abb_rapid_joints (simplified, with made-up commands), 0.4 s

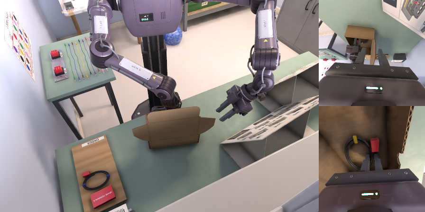R joints 75 5 -104 65 -59 -3 68, 506 57 867, 2 20 -98, -99 13 0, 13. L joints 100 44 -116 70 -52 44 38, 597 212 1044, 0 -59 -81, 100 1 -1, 36. Torso joints 826. Base. Camera 1094 -67 1764, -63 4 -78, 13 99 -6
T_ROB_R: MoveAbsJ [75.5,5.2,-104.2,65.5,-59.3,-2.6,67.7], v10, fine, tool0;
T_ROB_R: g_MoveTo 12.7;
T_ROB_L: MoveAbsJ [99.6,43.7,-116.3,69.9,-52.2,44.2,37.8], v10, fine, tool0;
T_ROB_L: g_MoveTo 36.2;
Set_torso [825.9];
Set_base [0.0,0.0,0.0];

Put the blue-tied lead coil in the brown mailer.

T_ROB_R: MoveAbsJ [75.5,4.9,-104.2,65.3,-59.5,-2.6,67.8], v10, fine, tool0;
T_ROB_R: g_MoveTo 29.7;
Set_base [0.0,-0.1,0.0];
